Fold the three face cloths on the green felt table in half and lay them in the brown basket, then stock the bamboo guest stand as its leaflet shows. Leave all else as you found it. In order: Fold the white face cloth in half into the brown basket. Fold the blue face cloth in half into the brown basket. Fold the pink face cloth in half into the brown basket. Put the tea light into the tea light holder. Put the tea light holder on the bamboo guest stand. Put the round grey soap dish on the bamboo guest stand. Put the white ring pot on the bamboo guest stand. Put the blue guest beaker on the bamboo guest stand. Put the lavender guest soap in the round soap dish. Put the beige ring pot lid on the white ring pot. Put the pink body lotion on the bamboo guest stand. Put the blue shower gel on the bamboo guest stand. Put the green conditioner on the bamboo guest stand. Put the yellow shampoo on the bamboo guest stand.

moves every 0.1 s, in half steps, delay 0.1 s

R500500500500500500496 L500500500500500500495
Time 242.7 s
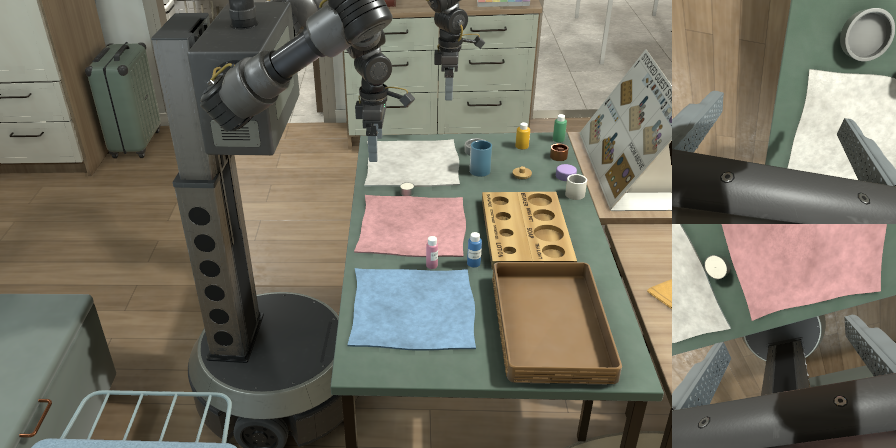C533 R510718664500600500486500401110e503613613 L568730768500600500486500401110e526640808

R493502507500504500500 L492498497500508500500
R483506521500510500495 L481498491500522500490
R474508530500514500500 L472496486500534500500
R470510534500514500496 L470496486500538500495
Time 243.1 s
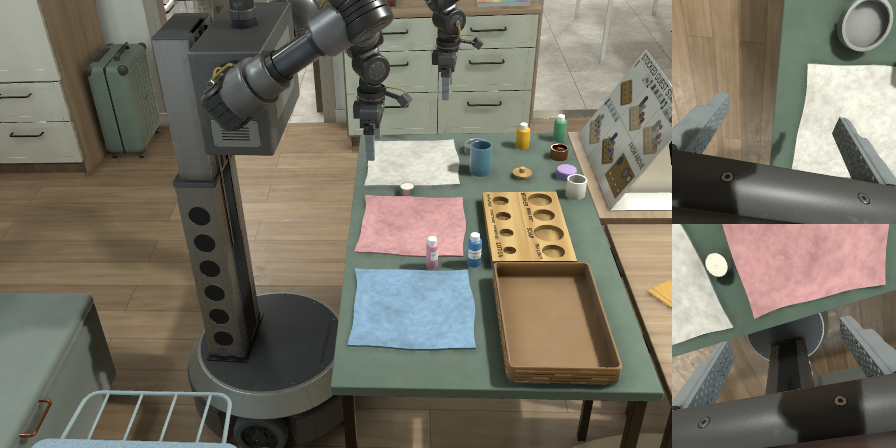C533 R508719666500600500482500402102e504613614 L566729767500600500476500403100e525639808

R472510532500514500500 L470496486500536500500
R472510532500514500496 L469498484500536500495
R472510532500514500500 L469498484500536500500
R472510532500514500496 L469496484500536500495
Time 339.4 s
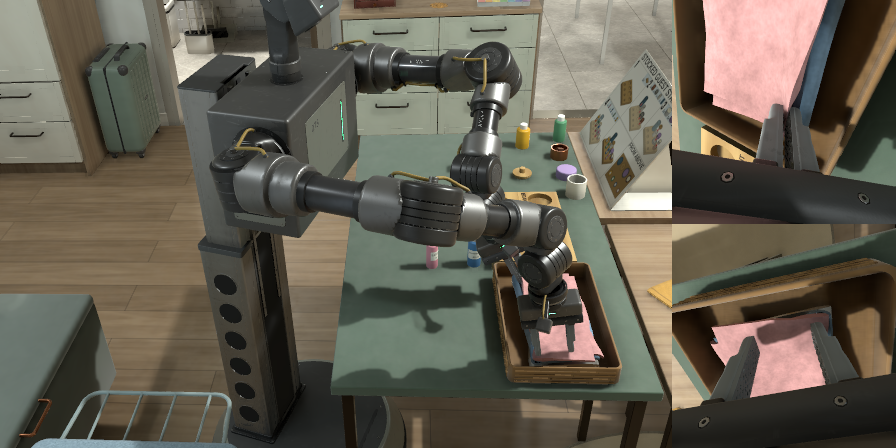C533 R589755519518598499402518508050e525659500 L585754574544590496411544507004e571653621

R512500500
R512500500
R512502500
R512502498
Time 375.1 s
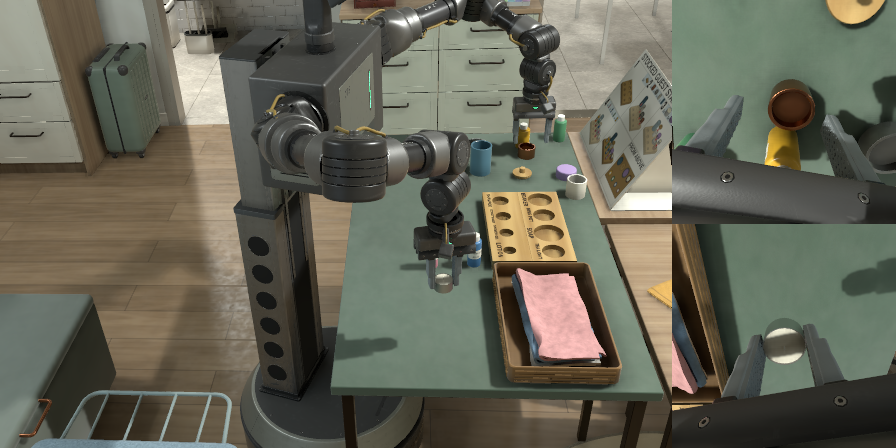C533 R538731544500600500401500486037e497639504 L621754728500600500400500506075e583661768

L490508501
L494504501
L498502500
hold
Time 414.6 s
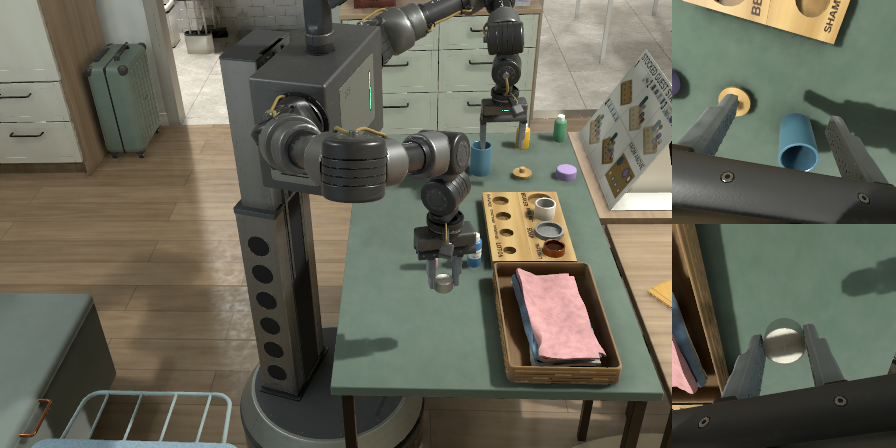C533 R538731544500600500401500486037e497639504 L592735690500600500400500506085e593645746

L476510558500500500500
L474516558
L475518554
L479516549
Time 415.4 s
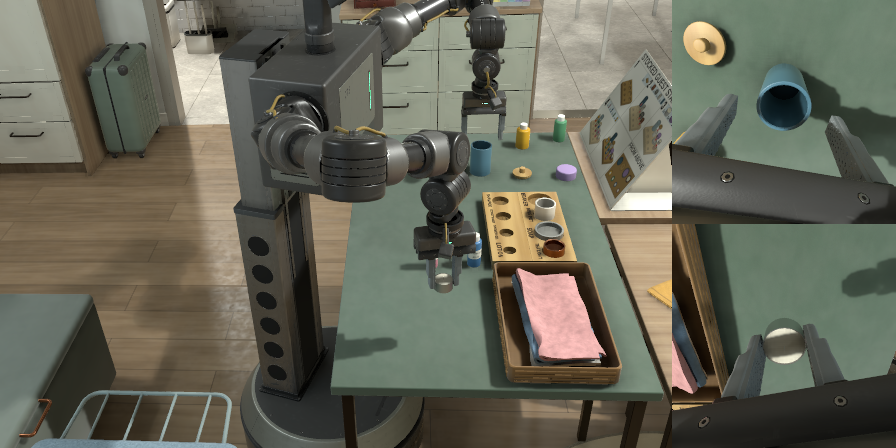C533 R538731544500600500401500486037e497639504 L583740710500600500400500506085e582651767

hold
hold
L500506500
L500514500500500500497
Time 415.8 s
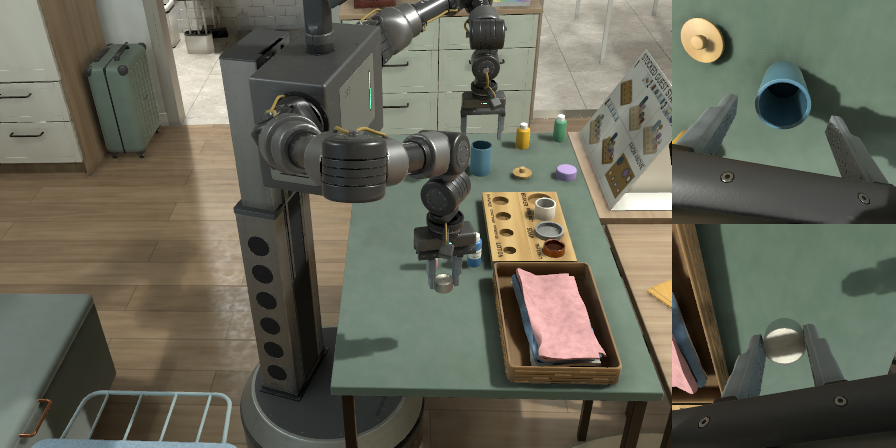C533 R538731544500600500401500486037e497639504 L583740710500600500400500506085e582651767

L500526500
L502536498
L502542498500500500496
L500540500500500500496
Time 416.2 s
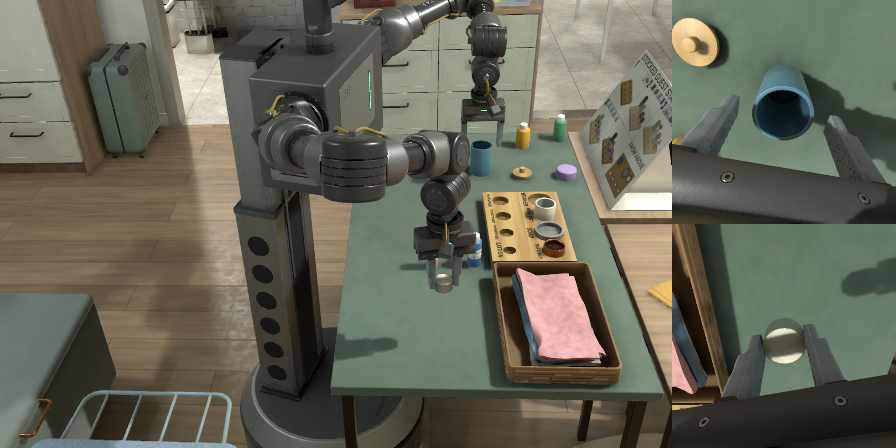C533 R538731544500600500401500486037e497639504 L583746710500600500400500506079e583654766

L500530500
L500520500
L500510500
L500504498
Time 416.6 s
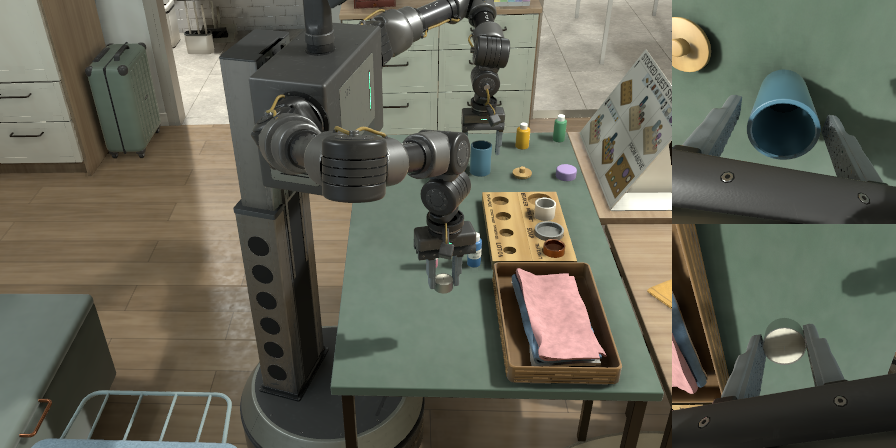C533 R538731544500600500401500486037e497639504 L583752710500600500400500506078e585658765

Le502494498
hold
hold
hold
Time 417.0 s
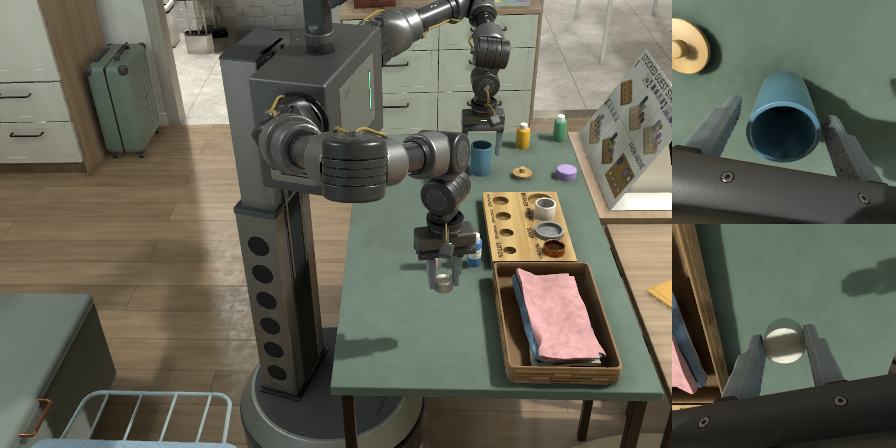C533 R538731544500600500401500486037e497639504 L583752710500600500400500506078e585658765

L500500502500500500495
hold
L500500500
L500500500500500500495
hold
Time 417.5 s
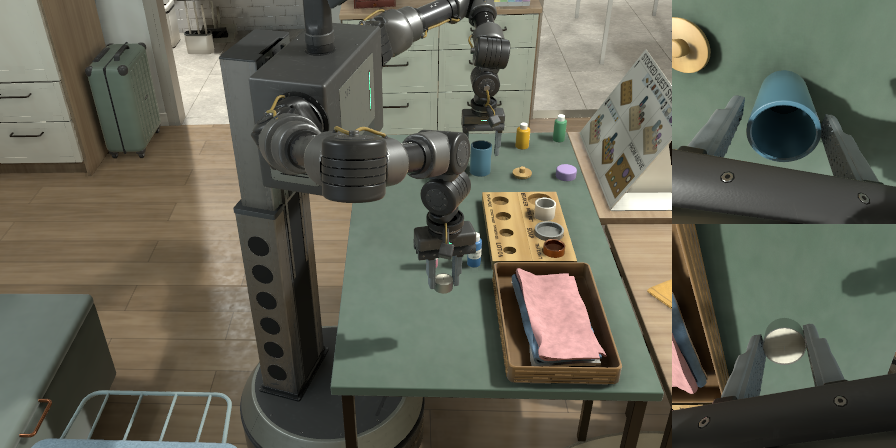C533 R538731544500600500401500486037e497639504 L583752710500600500400500506069e585658765

L500500500500500500495
hold
L500498500500500500495
hold
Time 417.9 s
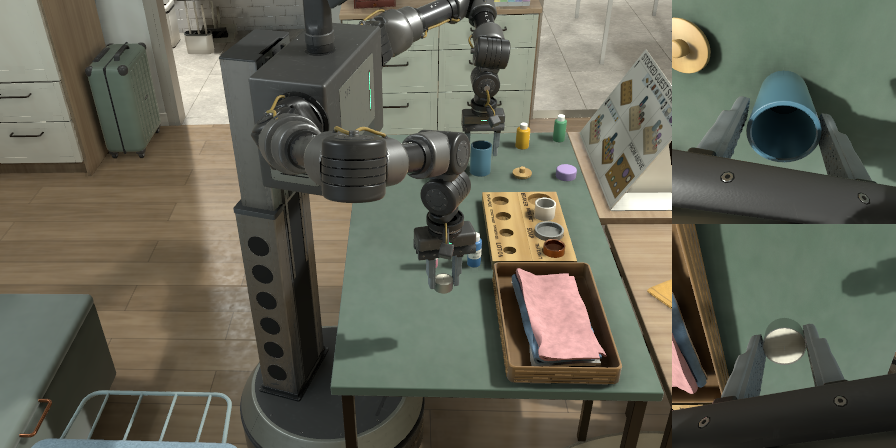C533 R538731544500600500401500486037e497639504 L583752710500600500400500506059e585658765

L500500500500500500495
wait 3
L500500500500500500495
hold
hold
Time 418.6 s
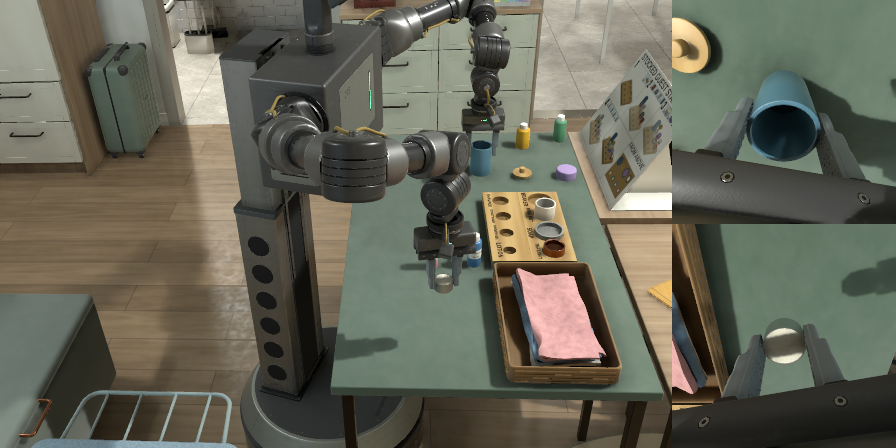C533 R538731544500600500401500486037e497639504 L584752710500600500400500506058e585658765

L500488498
L502476498
L503460494
L505450493
L507448491
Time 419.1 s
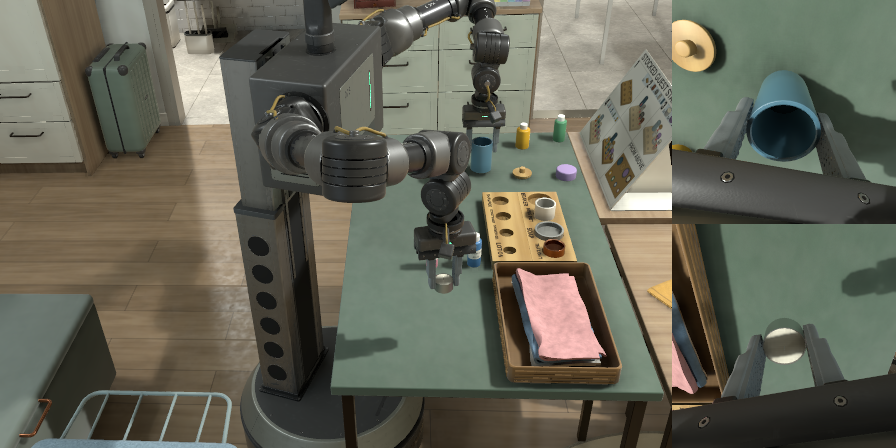C533 R538731544500600500401500486037e497639504 L584748709500600500400500506058e584656765

L509458489
L513472480
L520482469
L528486456e526476454
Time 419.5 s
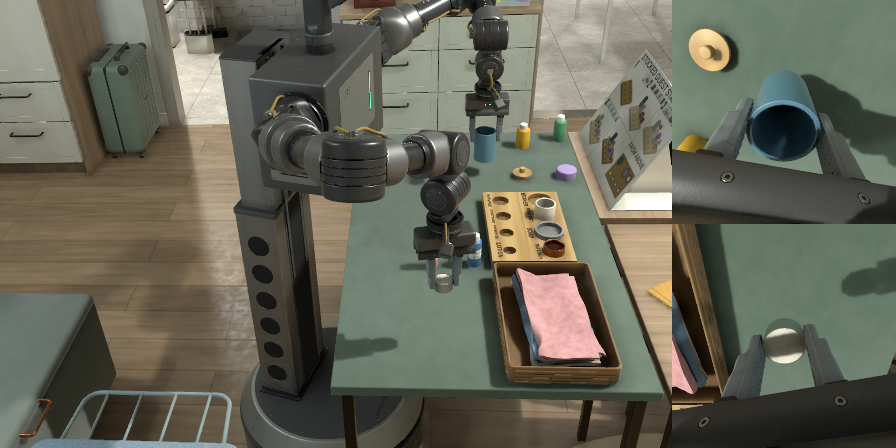C533 R538731544500600500401500486037e497639504 L586739707500600500400500506058e584651764

L534488443
L541488430
L544490423
L547492419
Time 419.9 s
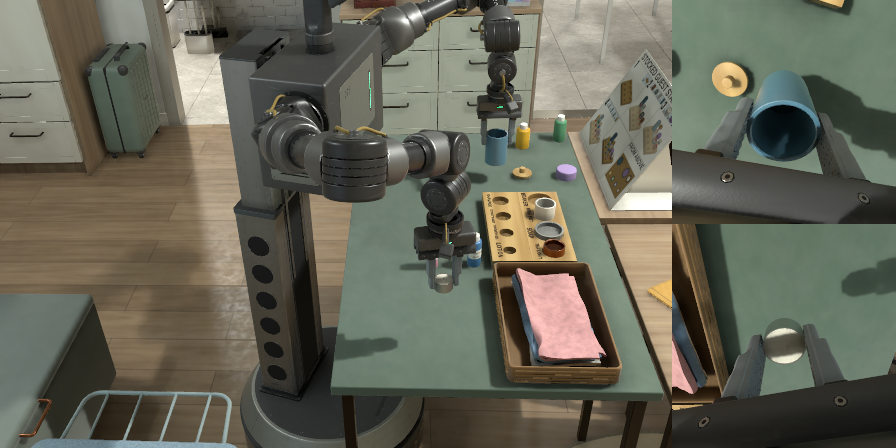C533 R538731544500600500401500486037e497639504 L592737696500600500400500506058e591646752

L547492417
L545494419e525488420
L546494423e521492422
L539496434e515492435
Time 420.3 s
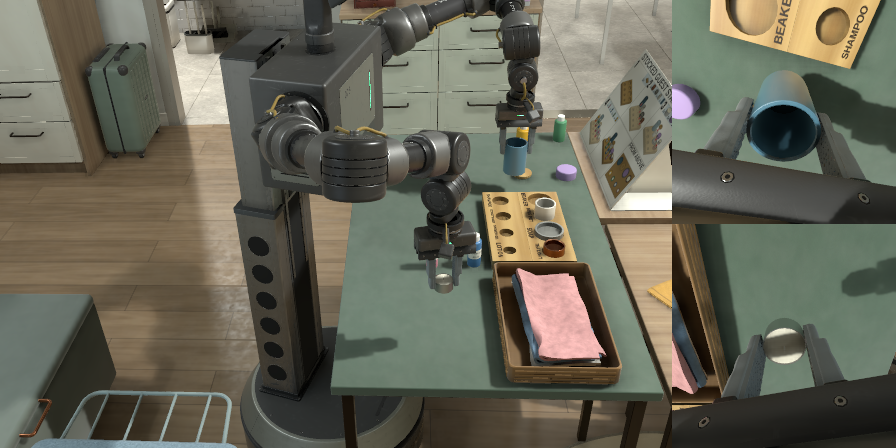C533 R538731544500600500401500486037e497639504 L602736679500600500400500506058e597644736

L534496443
L528500456
L525504462
L522510467
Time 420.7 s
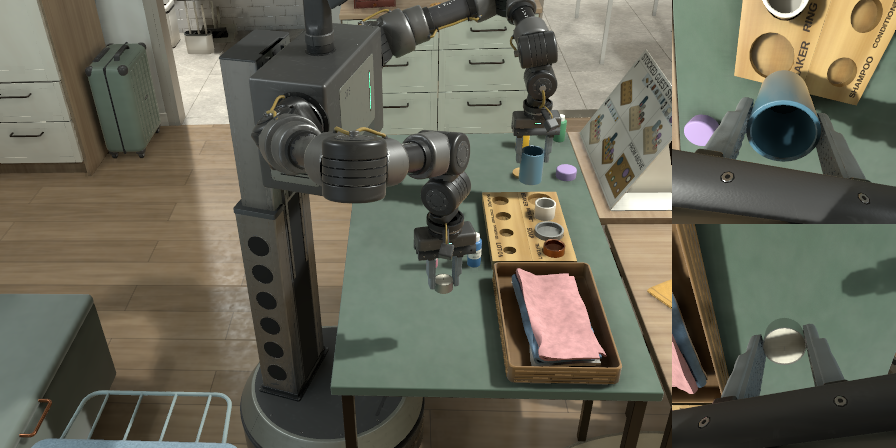C533 R538731543500600500401500486037e497639504 L609735667500600500400500506058e600644723

L520512469
L517510477
L512506484
L505502493
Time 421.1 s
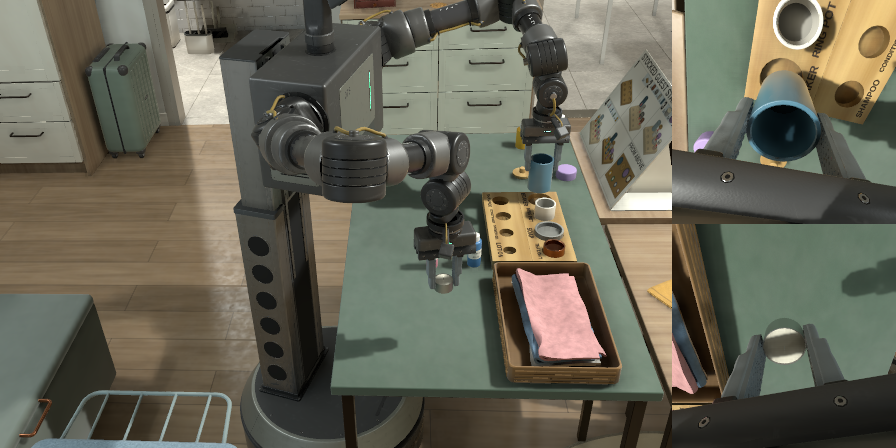C533 R538731543500600500401500486037e497639504 L613738661500600500400500506058e601646716

hold
hold
L498506500
L500514500
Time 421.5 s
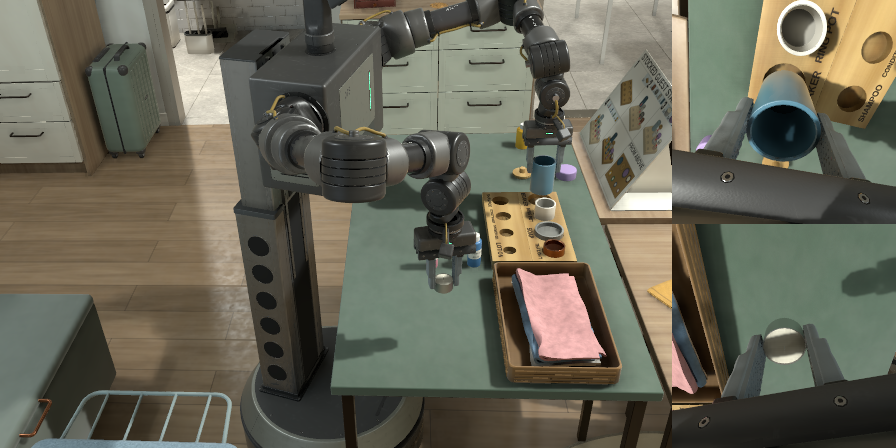C533 R538731544500600500401500486037e497639504 L614738660500600500400500506058e601646715

L500522500
L500524500
L498522500
L498518500
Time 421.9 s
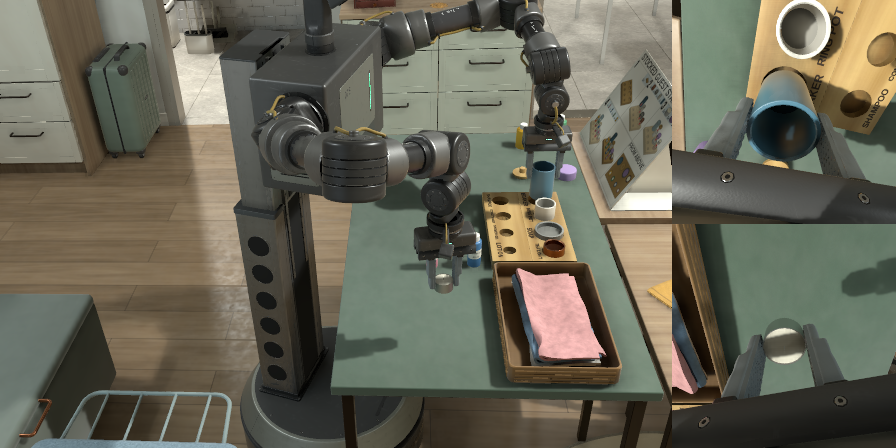C533 R538731544500600500401500486037e497639504 L614743660500600500400500506058e602649715

L498516500
L500512500
L502508500
L500506500
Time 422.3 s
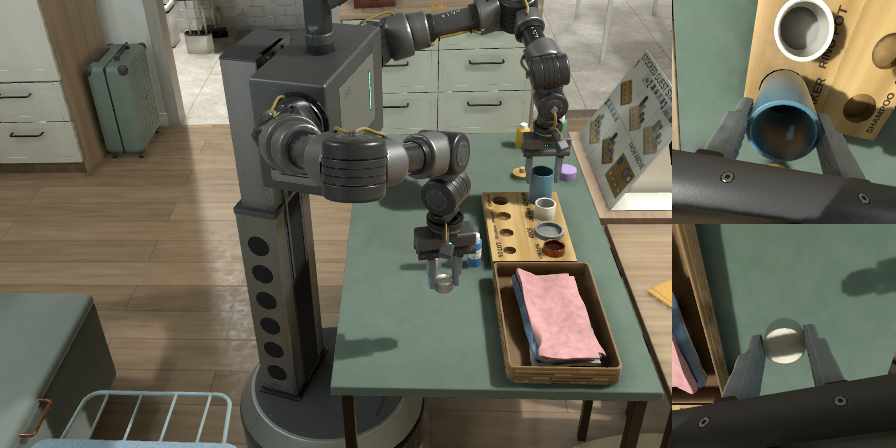C533 R538731544500600500401500486037e497639504 L614746660500600500400500506058e602651714

hold
hold
hold
L500502500
L500504500
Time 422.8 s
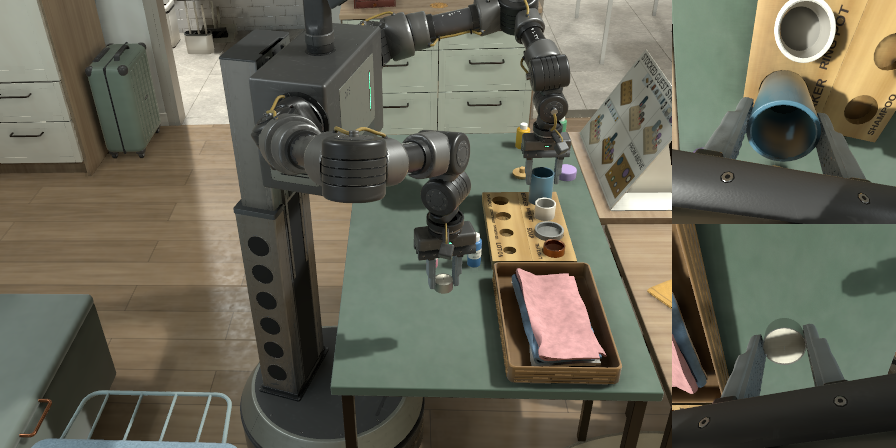C533 R538731544500600500401500486037e497639504 L614747660500600500400500506058e602652714

L500508500
L500510500
L500510500
L500506500
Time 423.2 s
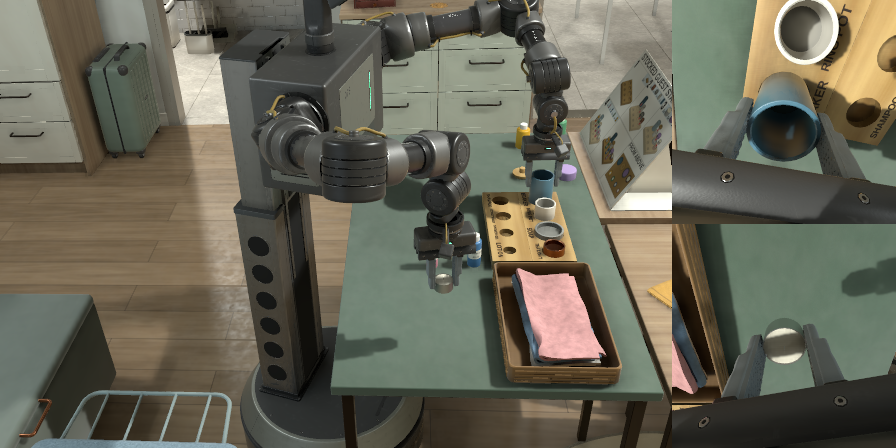C533 R538731544500600500401500486037e497639504 L614749660500600500400500506058e602653714

hold
hold
L498500500500500500520
hold
hold
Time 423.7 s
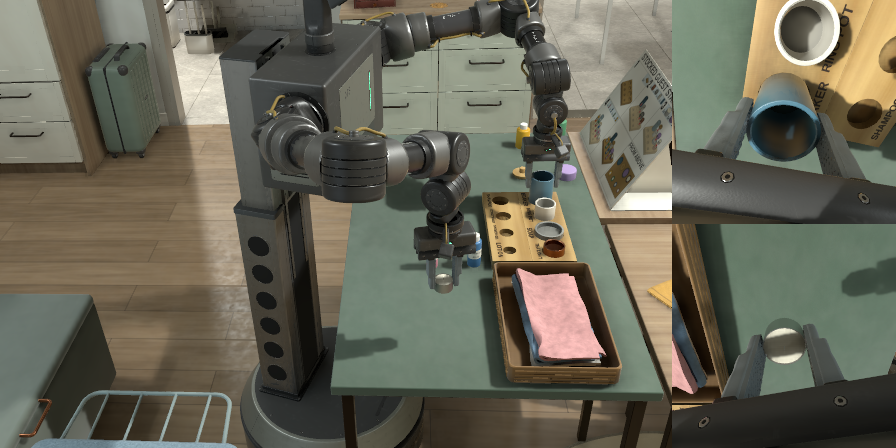C533 R538731544500600500401500486037e497639504 L614749660500600500400500506063e603654714

hold
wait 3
R503500504 L500488502
R507500507 L500474502
R514500510 L500460500e494468503
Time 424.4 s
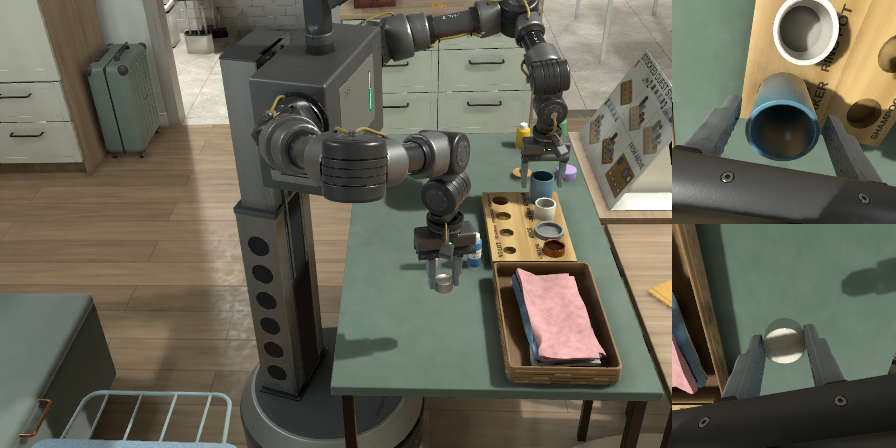C533 R538731544500600500401500486037e497639505 L614748660500600500400500506078e603653714

R516498514 L500454500
R523500519 L500456500
R527500522 L500468502
R536500529 L508482511
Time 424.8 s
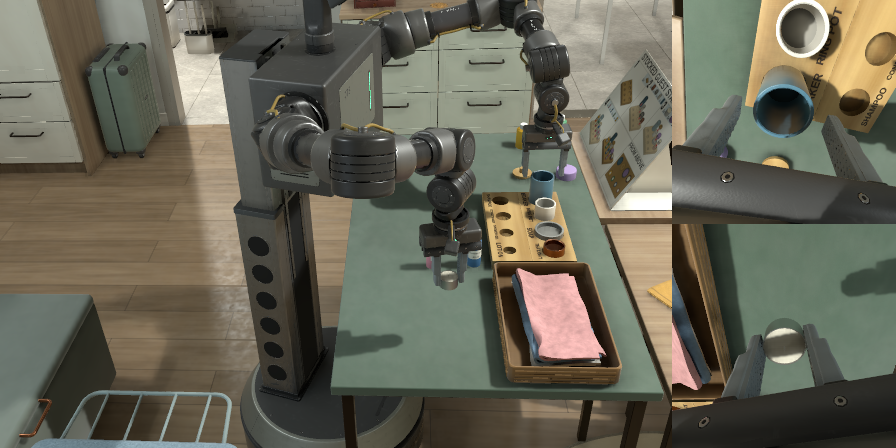C533 R541731546500600500401500486037e501638507 L614740660500600500400500506078e601647715

R545502536 L515494522
R552502543500502500500 L528500539
R557502549 L538502553
R564502554 L548500566
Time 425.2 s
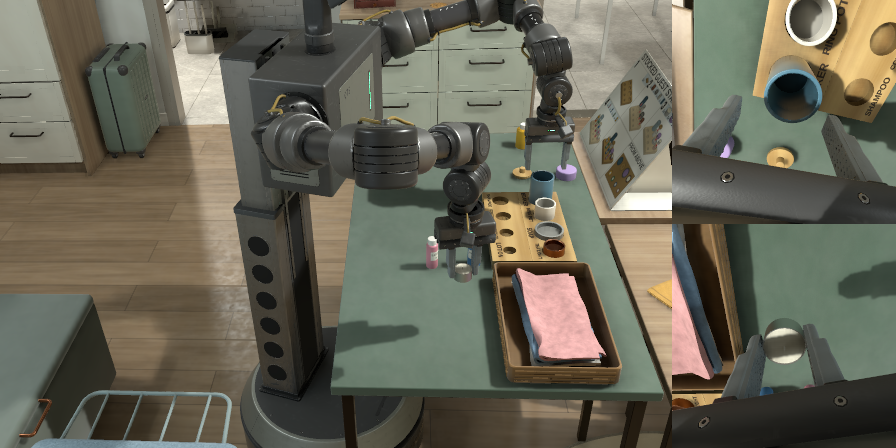C533 R550731553500600500401500487037e511638512 L617738664500600500400500506078e601646719

R566506555500502500500e567498557 L552500571e492498546
R571506559 L552500571e491496540
R575506560500504498500 L550500568500500500503
R575506562 L543502561
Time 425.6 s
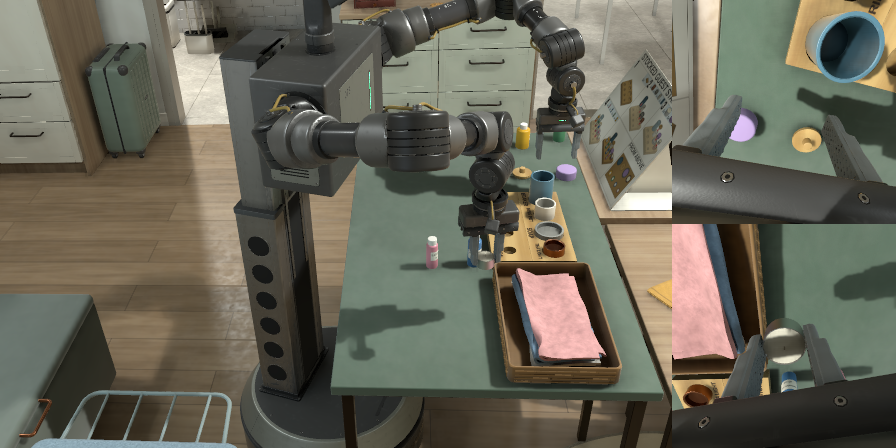C533 R564732564499600500401499488037e525638524 L627738678500600500400500506078e599646728

R575506560 L535504552
R575506560500502500500 L528508539
R571508561500504500500 L521514531
R569508561 L516524526
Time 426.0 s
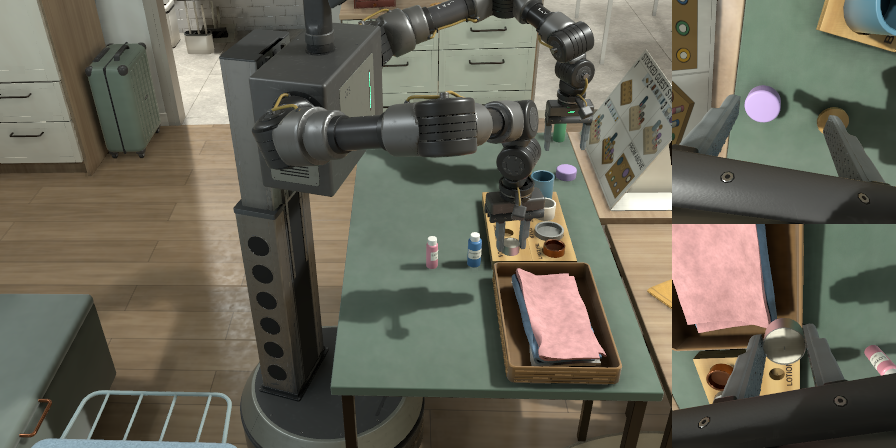C533 R579733576499600500400499490037e538640538 L634739688500600500400500506081e598647733

R567508557500502498500 L516532526
R562508552500502498500 L515538524
R555508547500504498500 L513540520
R546510542 L510540517
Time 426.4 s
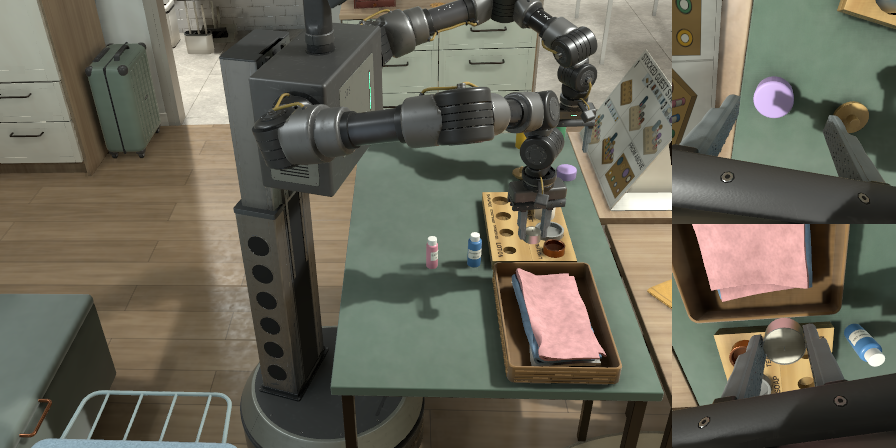C533 R593735588500600500400500492037e547644553 L638745694500600500400500506081e599651734

R539512537 L508536515
R535514533500502500500 L508526511
R531518532 L503518508
R528526530500504500500
